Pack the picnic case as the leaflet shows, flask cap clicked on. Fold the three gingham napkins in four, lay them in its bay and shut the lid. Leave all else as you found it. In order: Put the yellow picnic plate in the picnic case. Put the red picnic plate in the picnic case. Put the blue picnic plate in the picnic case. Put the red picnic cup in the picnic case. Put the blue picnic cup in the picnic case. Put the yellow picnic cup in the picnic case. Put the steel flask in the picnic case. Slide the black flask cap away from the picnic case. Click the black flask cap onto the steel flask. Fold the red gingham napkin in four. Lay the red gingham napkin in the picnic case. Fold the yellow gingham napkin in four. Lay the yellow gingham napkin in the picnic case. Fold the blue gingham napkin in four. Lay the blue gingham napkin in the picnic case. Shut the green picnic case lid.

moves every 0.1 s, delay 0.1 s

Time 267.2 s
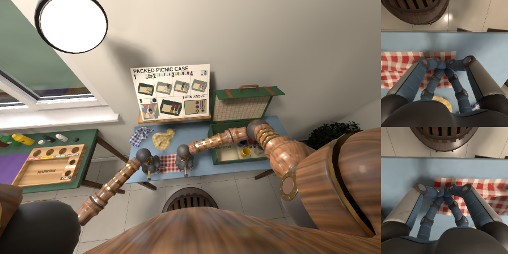C557 R493741321500600500422500563000t500489673i509499672m499508671r489501674e589632332 L436741315500600500437500423005t500513675i509503673m499489674r489499674e381653229

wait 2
Ri473501479m501473479 Lr532501475
Rt500512492i482501487m501482487r522499484 Lt500485490i480497485m501522484r522501484
Rt500497500i501501500m501501500r502499497 Lt500500499i500497499m501502498r502501498
Rt500487505i515501507m500515507r488500505 Lt500511503i515497505m501487504r487501504
Rt500486506i516501507m500517507r485500505 Lt500512504i518497506m501485505r484502505
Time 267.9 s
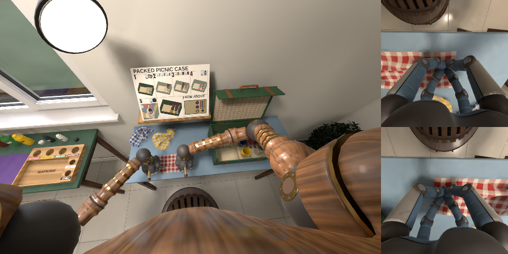C557 R493741321500600500422500563002t500487674i510499672m500509672r488500674e589633332 L436741315500600500437500423006t500514675i509503673m499488674r489499674e381653229

R501499499t500489504i513501505 Lt500511504i517498506m501485505r485501505
Rt500496501r494500502 Lt500504501i507500502m500493502r494500502
Lm500499501
Rt500501500 Lt500499500i499500500m500501500
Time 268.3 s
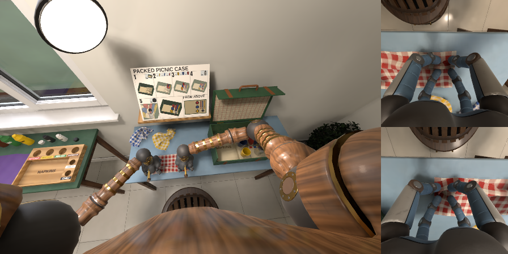C557 R493741321500600500422500563032t500474679i525500679m500525679r474500679e589633332 L436741315500600500437500423034t500526679i527500679m500473679r474500679e381653229

hold
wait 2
R501495499t500499500i501500500m500501500r499500500 L501498499t500501500i501500500m500499500r499500500
R501490499 L500496499
R501486500500499500500 L500495499
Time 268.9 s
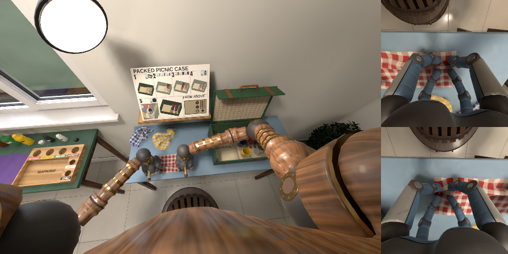C557 R493740321500600500422500563032t500474679i526500679m500526679r474500679e589632332 L436741315500600500437500423032t500526679i526500679m500474679r474500679e381653228

R502484500500498500500t500498500i502500500m500502500r499500500 L500494499
R502484501500495500500 L500492500
R501486502500492500500t500499500 L500490500
R501490503500489499500 L499489500500501500500
